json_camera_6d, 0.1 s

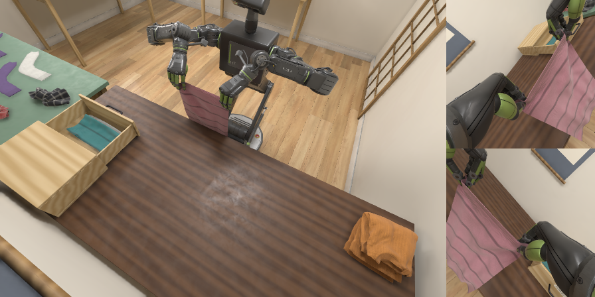R -185 -286 913, -6 69 72, -11 72 -69, 0, tips 12 50 122, 23 52 126, 2 54 127, -12 47 121, -28 49 110. L 6 -193 858, -20 63 75, 82 -31 48, 0, tips 14 -41 121, 21 -47 125, 4 -45 125, -13 -46 122, -27 -48 109. Base. Camera 886, 5 -56 -83
{"right": {"position": [-0.185, -0.286, 0.913], "rotation": [0.992, 0.123, -0.030, -0.110, 0.717, -0.688], "gripper": 0.000, "thumb": [0.012, 0.050, 0.122], "index": [0.023, 0.052, 0.126], "middle": [0.002, 0.054, 0.127], "ring": [-0.012, 0.047, 0.121], "little": [-0.028, 0.049, 0.110]}, "left": {"position": [0.006, -0.193, 0.858], "rotation": [-0.533, -0.714, 0.454, 0.823, -0.310, 0.477], "gripper": 0.000, "thumb": [0.014, -0.041, 0.121], "index": [0.021, -0.047, 0.125], "middle": [0.004, -0.045, 0.125], "ring": [-0.013, -0.046, 0.122], "little": [-0.027, -0.048, 0.109]}, "base": [0.000, 0.000, 0.000]}

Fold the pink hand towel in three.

{"right": {"position": [-0.197, -0.262, 0.915], "rotation": [0.992, 0.124, -0.029, -0.108, 0.700, -0.706], "gripper": 0.000, "thumb": [0.021, 0.086, 0.099], "index": [0.018, 0.026, 0.113], "middle": [0.005, 0.038, 0.119], "ring": [-0.012, 0.047, 0.121], "little": [-0.028, 0.049, 0.110]}, "left": {"position": [-0.005, -0.170, 0.859], "rotation": [-0.533, -0.713, 0.455, 0.818, -0.298, 0.491], "gripper": 0.000, "thumb": [0.020, -0.071, 0.104], "index": [0.018, -0.025, 0.112], "middle": [0.005, -0.035, 0.118], "ring": [-0.013, -0.047, 0.122], "little": [-0.027, -0.049, 0.109]}, "base": [0.000, 0.000, 0.000]}
